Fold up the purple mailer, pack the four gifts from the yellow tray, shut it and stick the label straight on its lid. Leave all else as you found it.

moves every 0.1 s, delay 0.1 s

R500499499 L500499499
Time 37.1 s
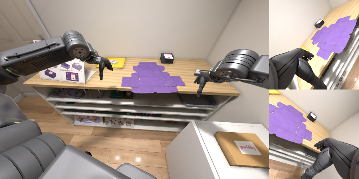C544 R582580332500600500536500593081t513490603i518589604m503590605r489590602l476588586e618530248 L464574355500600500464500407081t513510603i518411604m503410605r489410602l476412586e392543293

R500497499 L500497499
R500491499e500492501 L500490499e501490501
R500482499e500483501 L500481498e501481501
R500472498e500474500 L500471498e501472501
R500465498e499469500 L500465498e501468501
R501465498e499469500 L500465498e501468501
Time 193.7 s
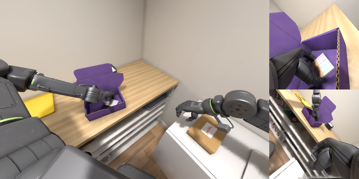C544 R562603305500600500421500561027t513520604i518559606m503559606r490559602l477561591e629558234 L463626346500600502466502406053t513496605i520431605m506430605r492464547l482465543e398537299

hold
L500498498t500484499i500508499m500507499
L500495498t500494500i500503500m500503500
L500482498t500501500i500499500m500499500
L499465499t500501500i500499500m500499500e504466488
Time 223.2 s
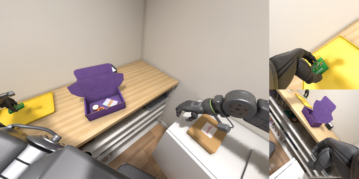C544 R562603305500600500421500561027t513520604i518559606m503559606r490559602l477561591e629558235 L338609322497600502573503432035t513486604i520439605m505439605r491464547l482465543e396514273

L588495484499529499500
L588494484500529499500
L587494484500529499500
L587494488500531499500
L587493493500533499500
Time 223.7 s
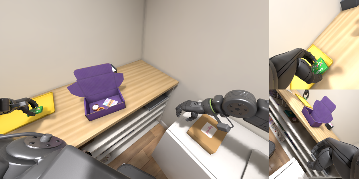C544 R562603305500600500421500561027t513520604i518559606m503559606r490559602l477561591e629558235 L371607316498600502543503410035t513486604i520439605m505439605r491464547l482465543e396509248

L586491502500537499500
L583490510500541499500
L581489517499543499500
L580490522499543499500
L580491526500536499500
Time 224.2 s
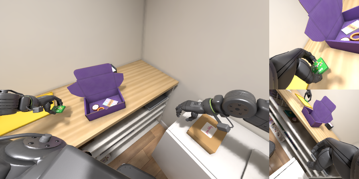C544 R562603305500600500421500561027t513520604i518559606m503559606r490559602l477561591e629558235 L403604319499600502495502400035t513486604i520439605m505439605r491464547l482465543e400505245

L581494530500527499500
L580496533500517499500
L580498535e512498560
L580499536e517500565
L581500536e522503567
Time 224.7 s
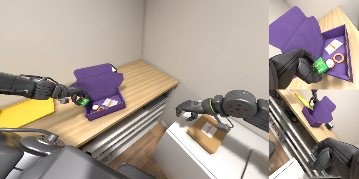C544 R562603305500600500421500561027t513520604i518559606m503559606r490559602l477561591e629558235 L433602331499600501467500406035t513486604i520439605m505439605r491464547l482465543e403502263

L579504535e524508568
L574511533e519520567
L557527525e501540562
L537541516e486556553
L518548508e478562541
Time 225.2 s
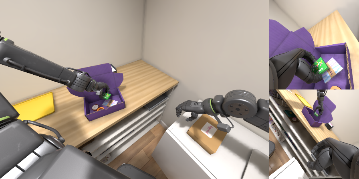C544 R562603305500600500421500561027t513520604i518559606m503559606r490559602l477561591e628558234 L459606343499600500466500406035t513486604i520439605m505439605r491464547l482465543e412505288

L507546503e479557530
L502537500e484545520
L501526499e489533513
L500516499e493520507
Le497511504
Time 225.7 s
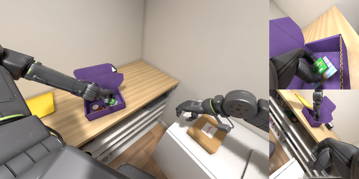C544 R562603305500600500421500561027t513520604i518559606m503559606r490559602l477561591e629558234 L462621345500600501466501406035t513486604i520439605m505439605r491464547l482465543e406524300

hold
L500500499
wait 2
Ri500501500
Rt499493502i500509502m500505501r500496498l500499500
Rt499482501i501520501m501515501r501482487l503488496
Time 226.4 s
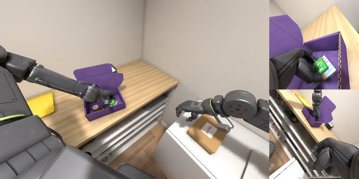C544 R562603305500600500421500561027t513519604i518559606m503559606r490559602l477561591e629558234 L462623345500600501466501406035t513486604i520439605m505439605r491464547l482465543e405526301

Rt500475499i501523499m501524500r501476472l506474483
Rt501477497i502521497m502525499r502480461l505474468
Rr501492467l503486467
Rr501499482
Rl500500491
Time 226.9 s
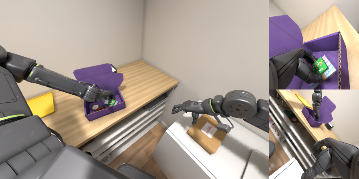C544 R562603305500600500421500561081t513491603i520589604m505588606r492533559l482532558e629558234 L462623345500600501466501406035t513486604i520439605m505439605r491464547l482465543e405526301

Rr500500498l500500498
Rl500500498
R505497501504497499500t499510502i500496501m500496500l500500497 Lt500488498i499505499m500506498
R518492506512489498500t499516502i500490501m500491500 Lt500498500i500501500m500501500
R532486510521481497500t500516501i500488501m500489500 L500495500t500501500i500499500m500499500
R542482514527475496500t500511500i500488500m500489500 L500485499t500501500i500498500m500498500
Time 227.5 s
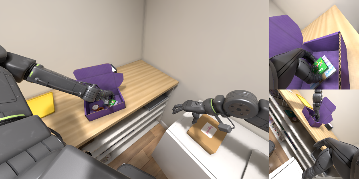C544 R564602305500600504419498559074t512498605i520584605m505585606r492533556l482533551e629558233 L462623345500600501466501406036t512487604i519438605m505439605r491464547l482465543e405526301

R547481515531473496500t500504500i500489500m500489500 L501469499t500501500i500498500m500498500
R549481516532472495500t500504500i500496500m500493500 L501449498t500502500i500497500m500498500e519447476
R550481517532472495500t500512499i499499500m500497499r500501499l500500499 L506437494t500505500i500494500m500494500r500500501l500500501e526436467
R550481517533472495500t500501500i500499500m500499500r500501500l501500500 L518436482t500503500r500503503l500501503e523443465
R550481517533472495500t500504500i500497500m500496500 L527446473t500501500r500501505l501502503e515461470
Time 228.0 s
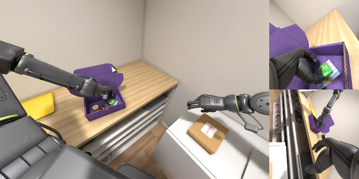C544 R580595313497592540404486525048t513511605i520571606m505571605r492534555l482532550e631560223 L463611345501600501465502406043t512490604i520434605m505435605r491464548l482465543e408514295

R550482518533472495500t501514497i500490499m500489498r500500498l500501499 L526464473r500501503l501501504e506479481
R550482519533472494500t500498500i500498500m500497500r500499500l500501500 L518480480r500500502l500500503e502492490
R549482520533471494500t500495500 L509491489r500500502e500498497
R544484518530474495500i500503500m500504501r500500501l500500501 Le500499499
R533487513523480496500 Lr500500502l500500501
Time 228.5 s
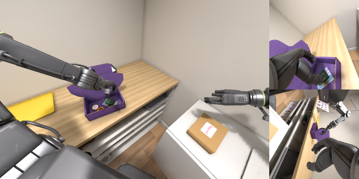C544 R599587321481568571402491482038t513515604i520567605m505566605r492533555l482533550e630564223 L471596338500600502466502406048t512491604i520431605m505431605r491466552l482467548e411504287

R521492508515488498500 Lr500500502
R510495503508494498500
Ll501500501
Lr500500501
hold
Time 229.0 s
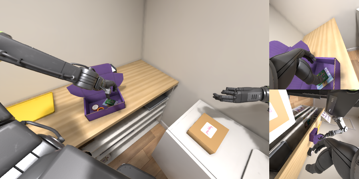C544 R608584325469553579407500464044t513511604i520568605m505568605r492534555l482533550e629566229 L471596337500600501466501406048t512491604i520431605m505431605r491466555l482467549e411504287

hold
Ll500501500
hold
L498500499
L498500500
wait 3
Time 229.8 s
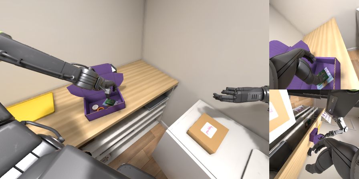C544 R608583325469553579407500464044t513511604i520568605m505568605r492534555l482533550e629566229 L471596337500600501466501406048t512491604i520431605m505431605r491466556l482468550e411504287

hold
L498499499501500500500
L495496501502501500500e492504497
L490493504504503500500e483510491
L485489506505506500500e471518485
L482486508507509500500e461529479
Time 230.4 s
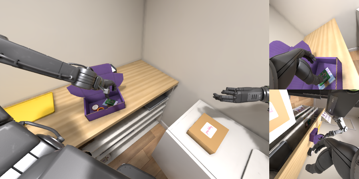C544 R608584325469553579407500464044t513511604i520568605m505568605r492534555l482533550e629566229 L469595338500600504464503407048t512491604i520431605m505431605r491466556l482468550e409505286

L482485508509513500500e454542477
L487487507511518499500e451555478
L497489506513524499500e453568484
L510491504515530499500e460579494
L527491502518537500500e471585507
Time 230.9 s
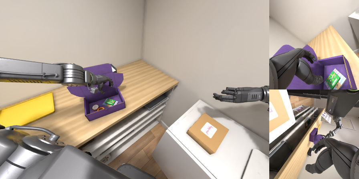C544 R608583325469553579407500464044t513511604i520568605m505568605r492534555l482533550e629566229 L465590342504599516446516417048t512491604i520431605m505431605r491466556l482468550e393521277

L543489500521542501500e484585521
L557485497525546502500e499579534
L566480493529548503500e510570542
L569476489531547503500e520558547
L567474486532544503500e526540547
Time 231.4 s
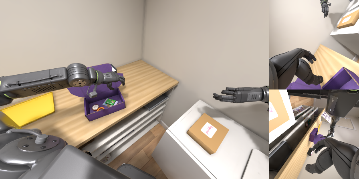C544 R608584325469553579407500464044t513511604i520568605m505568605r492534555l482533550e629566229 L483585342517591538411531466048t512491604i520431605m505431605r491466556l482468550e386552284

L560474484530539503500e528527543
L550477483526532503500e527515537
L537482486520524502500e520508527
L522489490513515501500
L511493494
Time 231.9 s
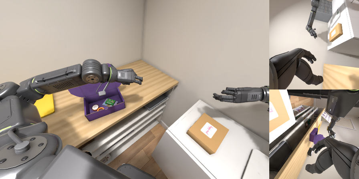C544 R608584325469553579407500464044t513511604i520568605m505568605r492534555l482533550e629566228 L504576337536575555407530520048t512491604i520431605m505431605r491466556l482468550e395563299

hold
hold
hold
hold
B500500503
L499500499 B500500514
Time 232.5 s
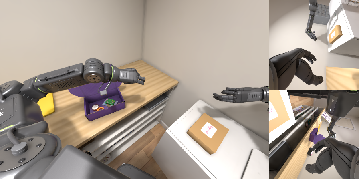C544 R608584325469553579407500464044t513511604i520568605m505568605r492534555l482533550e629566228 L506575337538573557408529525048t512491604i520431605m505431605r491466556l482468550e397563302

B499501531
B499501547
B498502560
B498502568
B498502571
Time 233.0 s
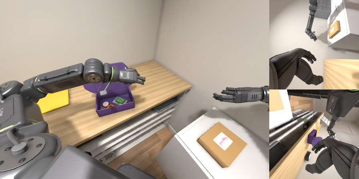C544 R608584325469553579407500464044t513511604i520568605m505568605r492534555l482533550e630566225 L506575337538573557408529525048t512491604i520431605m505431605r491466556l482468550e399563304

R499499499 B499501568
B499501561
B499501550
B499501535
B499501518
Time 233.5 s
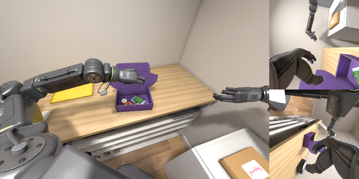C544 R608584325469553579407500464044t513511604i520568605m505568605r492534555l482533550e630566227 L506575337538573557408529525048t512491604i520431605m505431605r491466556l482468550e398563303

B499501511
B500501520
B500501537
B499501552
B499502563
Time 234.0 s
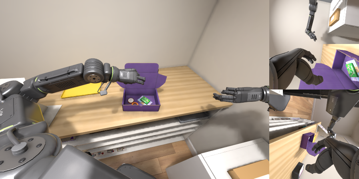C544 R608584325469553579407500464044t513511604i520568605m505568605r492534555l482533550e629566226 L505575337538573557408529525048t512491604i520431605m505431605r491466556l482468550e398563303

B499502569
B499502570
B499502567
B499502558
B499502545
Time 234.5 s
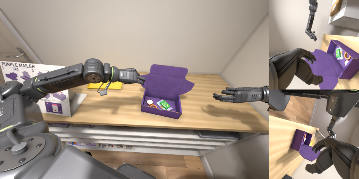C544 R608584325469553579407500464044t513511604i520568605m505568605r492534555l482533550e630566226 L506575337538573557408529525048t512491604i520431605m505431605r491466556l482468550e399563304

B500501529
B500501513
hold
hold
hold
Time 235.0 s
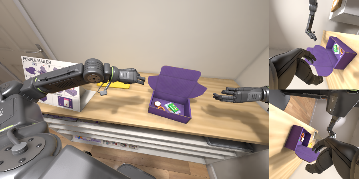C544 R608584325469553579407500464044t513511604i520568605m505568605r492534555l482533550e629566229 L506575337538573557408529525048t512491604i520431605m505431605r491466556l482468550e397563301

hold
R498501502 L500501501501502500500t500499500i500501500
R493509517500501500500 L506507512506510501500t500496500i500502500m500502500
R487517532 L513514525511519501500t501489499i500505500m500505499r500500498l500499499
R486519535 L518520536515526502500t500496500i500502500m500502500r500500499l500499500
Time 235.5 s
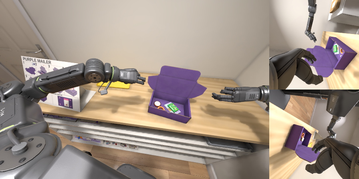C544 R607585327470553579407500464044t513511604i520568605m505568605r492534555l482533550e629566230 L507576338541572557409528530045t512489604i520432605m505432605r491466556l482468550e398564302

R488515529500501500500 L521522542518529501500t500502500i500499500r501500500
R493508516 L522522543519531501500i500498500r500500501l500500501
L522522542520532501500m500499500
L523522542520532501500
L523521540520531501500
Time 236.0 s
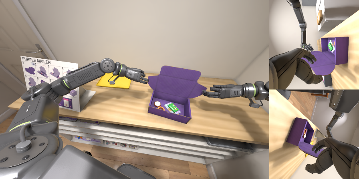C544 R604589336470553579406500465044t513511604i520568605m505568605r492534555l482533550e626569238 L515584354560561552428514567044t512489604i520432605m505433605r492466555l482467550e409573311

L519517532516525500500
L513511521511517500500
R499499499 L506506510507509500500
hold
hold
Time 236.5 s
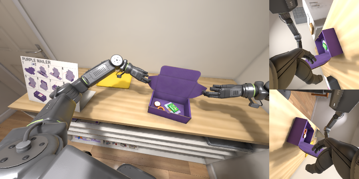C544 R603590336470553579406500465044t513511604i520568605m505568605r492534555l482533550e626569238 L521589364573553543449501586044t512489604i520432605m505433605r491466555l482467550e425580318

hold
hold
hold
R492500502t500503500i500497500m500497500 L506500498t500497500i500503500m500503500
R485501504t500506500i500495500m500495500 L512501495t500495500i500505500m500505500
R481502505m500495500 L516502494t500495500
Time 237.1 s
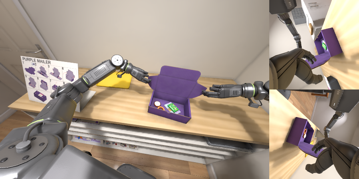C544 R603590336470553579406500465041t513513604i520566605m505566605r492534555l482533550e626569239 L522590364573553543449500586042t512488604i520434605m505434605r491466555l482467550e425580319

R482502505t500504500i500495500m500495500 L516502494t500495500i500505500m500505500e510499505
R486502504t500504500i500495500m500495500 L512502495t500496500i500505500m500505500
R490501502i500495500m500495500 L508500496500500500500t500496500i500505500m500505500
R494500500t500504500i500495500m500495500 L504500496t500496500i500505500m500505500
R496499498t500504500i500495500m500495500 L502499496t500496500i500505500m500505500
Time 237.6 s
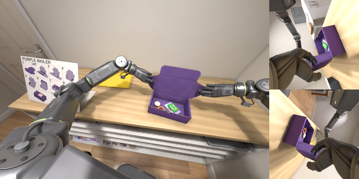C544 R597590338470553579406500465027t513519604i520558605m505558605r492534555l482533550e625570240 L527590363573553543449500586027t513481604i520442605m505442605r491466555l482467550e428580320

R497499497t500504500i500495500m500495500 L500499495t500496500i500505500m500505500
R497499495t500504500i500495500m500495500e501498497 L499499494t500496500i500505500m500505500
R496499494500501500500t500499500i500495500m500497500e502497494 L498500493500498500500t500496500i500505500m500505500
R495499492500503500500t500499500i500495500m500500499 L499499491500496500500t500501500i500505500m500505500
R493499490500507500500i500495500 L499500489500493500500i500505500m500499500
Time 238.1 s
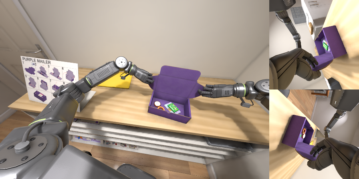C544 R596591337471553580406500466018t513521605i520551605m505553606r492534555l482533550e626570239 L527591361573553544448500586017t513478605i520449605m505448606r491466555l482467550e428580320

R491499489500511500500i500495500m500502500 L501500487500488500500i500505500m500499499
R487500489500519500500i500495500 L503500484500481501500i500505500
R484500488500526499500i500495500 L505500481500473501500i500506500
R481500489500533499500t501516496i499495497m500494498r500500499l500500499 L507499479500467500500t502484497i499505498m500506498r500500499l501500499
R479499491500537500500t503530490i497490494m499488495r500500497l500500498 L510498478500464499500t503470490i497510494m499513495r500500497l501500498
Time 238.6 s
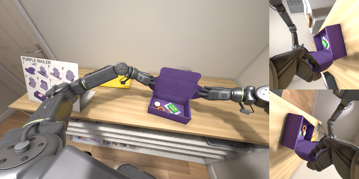C544 R593591334489554584401501487018t512519605i520544606m505555605r492534555l482533550e628569230 L528591357560554559431498572018t512482605i520457606m505447605r491466555l482467550e422579318

R478498493501537501500t505539483i496487492m499483492l501500498e505475485 L513497480500464498500t505460482i496513491m499517492
R478498496501534502500t504530486i497487493l501500498e502479498 L514496484500466498500t504470485i497513492l500500498
R479497498501531502500t504524488i496484491m499487493r500500498l501500498e500493506 L513496489500467498500t504475487i496516491m500514493r500500498l500500498
R479498500501532502500t504525488i495483491m498487494r500500498e496510518 L514496491500465498500r500500498
R479497503502537500500t504526487i495482490r500500498l500500498 L516497492501461498500t504475487r500500498l501500498
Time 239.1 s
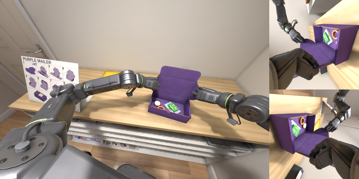C544 R587592332527555579405502532000t512532602i519541603m505546602r492534552l483533547e630561225 L532591351529555578406499535000t512469602i519460603m503454603r492466552l482467547e425580319

R482495506504539500500i495482491r500500498l500500498 L517497492502461498500r500500498
R485494507505534500500t506528486r500500498 L516497493502467499500e558512509
R488494507505528500500 L516497492502474499500t505473486r500500498l500500498e545472519
R488496506503522500500m503489494r500501498l500501498 L515497493501480500500e535423528
R487497507502518500500 L516498494500483500500e533393528
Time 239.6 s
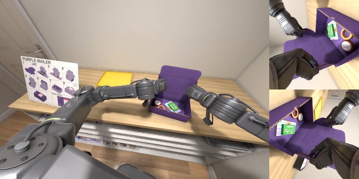C544 R581591333558554562427501568000t511531603i519540604m501544602r492534549l482533545e626569237 L537591349495554584400500494000t512469603i519460603m501456603r492467549l482467545e444586322

R486498509501515500500 L513499500500485500500
R487499511 L510499506501488500500t503473486i495516491m503509495r500499499l500499499e533410506
R488499513t504528485i494482489m502493496r499501499l500501499 L510498508500494500500e525437500
R489499512500499499500 L510497508500499500500e516452498
R492499511500496499500 L509498506500503500500i495517489m502507495r500499499l500499499e510474497
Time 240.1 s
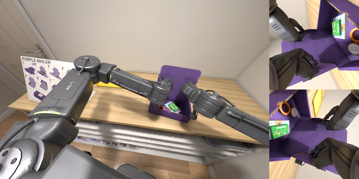C544 R577591337566553552438499579000t512531603i520540604m502542601r492535547l482535543e621572249 L542591349482553583402500478000t513469603i519459604m502459602r492466548l482466543e456553329

R494499508 L507499503
Ri494481488r500501500
L503499499499502500500
Lt501474487i495519489r499499500
Rt503527485i494479487
